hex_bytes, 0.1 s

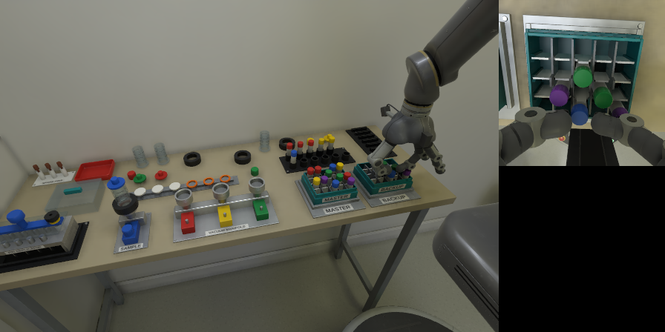R 373 488 569, 1 100 -1, 98 0 20, 17, tips 0 -22 158, 30 118 162, 0 19 160, -30 116 164. Base. Camera 554, -2 62 78, 100 4 0

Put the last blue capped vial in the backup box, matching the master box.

83C7B678A80180081DE19800800800800800800800800800800800800800800800
